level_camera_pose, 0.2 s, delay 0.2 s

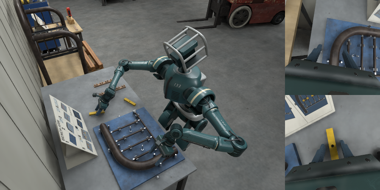R -366 1079 1018, -56 82 -14, -24 0 97, 48. L 52 949 551, -51 83 -21, -40 -1 92, 68. Base. Camera 1100, -1 67 75, 100 1 0
R409770504444582486476500597048 L513737388449583479460499592068 B500500500

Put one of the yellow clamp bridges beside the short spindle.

R409770504444582486476500597008
